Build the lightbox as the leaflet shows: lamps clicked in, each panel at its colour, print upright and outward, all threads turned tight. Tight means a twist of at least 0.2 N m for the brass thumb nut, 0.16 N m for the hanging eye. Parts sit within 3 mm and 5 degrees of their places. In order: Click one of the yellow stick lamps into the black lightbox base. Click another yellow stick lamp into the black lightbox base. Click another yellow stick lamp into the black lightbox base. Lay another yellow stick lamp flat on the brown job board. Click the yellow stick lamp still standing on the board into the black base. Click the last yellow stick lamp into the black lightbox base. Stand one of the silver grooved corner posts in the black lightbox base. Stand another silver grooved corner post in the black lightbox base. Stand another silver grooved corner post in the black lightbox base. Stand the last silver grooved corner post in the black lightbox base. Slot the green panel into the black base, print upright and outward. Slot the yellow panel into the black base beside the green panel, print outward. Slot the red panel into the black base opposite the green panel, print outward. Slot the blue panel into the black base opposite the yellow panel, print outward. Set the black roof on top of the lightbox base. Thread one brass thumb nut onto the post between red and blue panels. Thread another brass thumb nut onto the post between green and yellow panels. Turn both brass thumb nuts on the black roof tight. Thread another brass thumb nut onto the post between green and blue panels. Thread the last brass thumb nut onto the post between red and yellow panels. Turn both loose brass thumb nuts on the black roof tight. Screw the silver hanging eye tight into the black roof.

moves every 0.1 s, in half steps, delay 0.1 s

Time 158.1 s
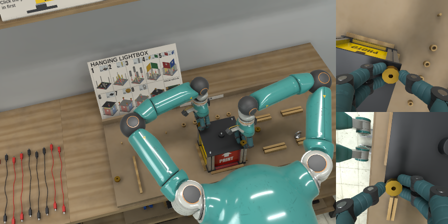C551 R551846486501600500478500597017t500483645i512516647m488518647e620789513 L509846514501600501477499597016t500517645i512484646m488484646e446792473

R498502499502612501500 L503500499500612500500
R498500499502612501500 L501500498500612500500
R499500502500610500500e503474488 L501502498500612500500
R499500502499612502500i500499499m500498499 L501502498500612500500
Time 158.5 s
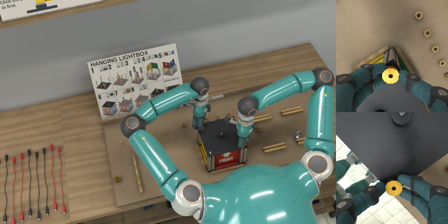C551 R551846486501600501557499582017t500483645i512517647m488518647e621783510 L509846514501600501557499582016t500517645i512484646m488483646e446795474

R499500502500612500500e502472485 L501500498500612500500
R499502502500612500500t500502499 L501500498500612500500e498514503
R499500502500612500500t500503499i500498500 L501500498500612500500
R500500500500610500500m500497499e501470482 L501502498500612500500
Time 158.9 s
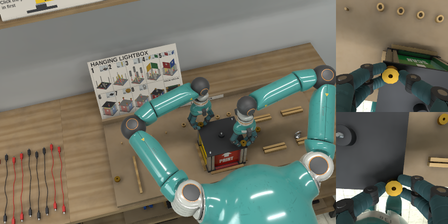C551 R551846486501600501599499514017t500483645i512517646m488518647e621778507 L510846513500600500599500515016t500517645i512484646m488483646e446799475

R499500502500612500500t500504499i500497500m500496499 L499502497501612498500
R502500501500612500500t500505498i500496499 L499500497501612498500e499508502
R502500501500612500500e502486489 L499502497500612500500
R502500501502612501500 L498500499500612500500
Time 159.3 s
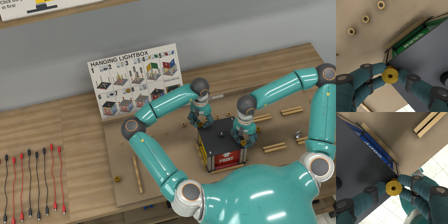C551 R551846487501600500577499436017t500483645i512516647m488517647e621773504 L509846513501600501577500436016t500516645i512483646m488483646e445801476

R502502501502610501500i500497499e501500498 L498500499500612500500t500492497m500506498
R500500500500610500500e501502503 L498502499500612500500
R500500500499610502500t500504499i500498499m500497499e501508505 L500502500500612500500
R500500500500612500500 L500500500500612500500e498502499
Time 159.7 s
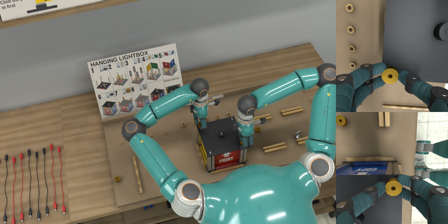C551 R551846487501600500506500400017t500483645i512516646m488517647e622773504 L509846513501600501506501400016t500516645i512483646m488483646e445805476

R501500498500612500500t500505498i500497499e502502501 L500500500500612500500e499490497
R501500498500610500500 L500500500500610500500
R500502500500604500500 L499502502500604500500
R500500500500590500500t500506498m500497499 L500502500500590500500
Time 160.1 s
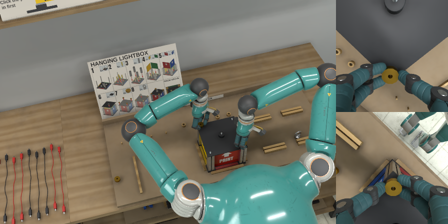C551 R552846487501600500432501426016t500483645i512516646m488517646e622771503 L509846513500600501432501427016t500516645i512483646m488483646e445805476

R500500500502552501500t500506498i500496499m500496499 L500500500500552500500e502502504
R500500500502520501500t500507498 L502500501497520501500
hold
L501500498500500500500
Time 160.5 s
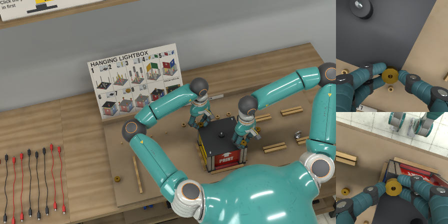C551 R552846487501600501417501445016t500483645i512516646m488517646e622770501 L508846513500600500417500445016t500516645i512483646m488483646e445806477

Rt500506498i500497499
hold
R499500502500498500500t500504498m500497499 L501500498500498500500t500494498i500504499m500504499
R499498502500488500500t500501500i500499500m500499500 L501498498500488500500t500498500i500501500m500502500
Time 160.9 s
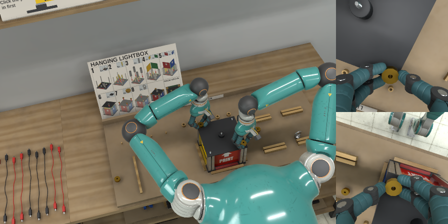C551 R552846487501600500417501444016t500483645i512516646m488517647e622770502 L508846513500600501417501445016t500516645i512483646m488483646e445806477

R499496502500474500500t500499500i500501500m500501500 L503496499500474500500t500501500i500499500m500499500
R499496502500448500500t500498500i500502500m500502500 L503496499500448500500t500502500i500498500m500498500
R500496500500424500500t500497500i500503500m500504500 L501496498500422500500t500503500i500496500m500497500
R498498499498404499500t500496500i500504500m500505500 L501498498500400500500t500503500m500497500e500484496
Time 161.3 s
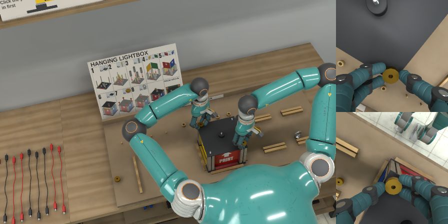C551 R552845487501600500442501418021t500481645i512519647m488519647e622772504 L509845513500600501442501419021t500519645i512481646m488481646e445804476

R497500501500392500500i500503500 L503500499500388500500i500497500
R497500501500386500500t500497500m500502500e497526517 L502500501500384500500t500502500
R498500499500384500500i500501500 L500500500500382500500t500502500m500499500e500478493
R498500499501384498500i500501500 L500500500500382500500
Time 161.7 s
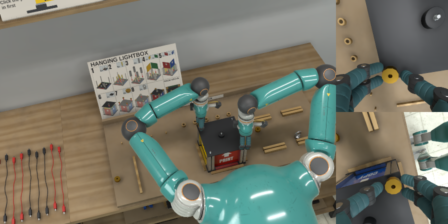C551 R551845487501600500521500402028t500477645i512521647m488522647e622778507 L509845513500600500522500402026t500522645i512479646m488479647e445800475

R498500499501384498500 L502498501500382500500m500499500
R498500499500386500500e496526514 L501500503501382498500t500501500i500499500
R498500499500386500500 L501500503500382500500
R499500497500388500500 L502500501500384500500i500499501e503480495
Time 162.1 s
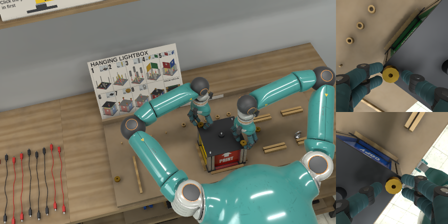C551 R551845487501600501587499451029t500477645i512522647m488522647e621784511 L509845513501600500589499454028t500523645i512478646m488478647e445797474

R499502497500386500500 L502500501500384500500
R501502498500386500500 L499500502500382500500
R501500498500384500500e494526510 L499500502500382500500
R501500498500386500500 L499500502500382500500
